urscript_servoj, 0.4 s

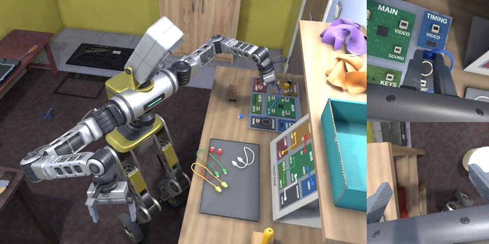R joints 127 80 -99 107 -91 105 -108, 397 -433 257, 27 -16 -95, -73 -68 -9, 110. L joints 83 99 -66 110 77 -81 48, 396 527 203, 47 24 -85, 57 -82 8, 16. Torso joints 396. Base. Camera 897 -639 1167, -49 51 -70, 72 69 0
servoj([2.2246, 1.4017, -1.7228, 1.8743, -1.5903, 1.8361, -1.8814]) # right
rq_move(0) # right
servoj([1.4543, 1.7233, -1.1580, 1.9283, 1.3407, -1.4108, 0.8324]) # left
rq_move(218) # left
set_torso([0.396])
set_base([0.000, 0.000, 0.0000])

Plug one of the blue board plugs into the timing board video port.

servoj([1.2821, 1.5449, -1.2891, 1.7499, 1.0405, -1.0984, 0.9140]) # left
rq_move(255) # left
set_base([0.000, 0.000, -0.0003])
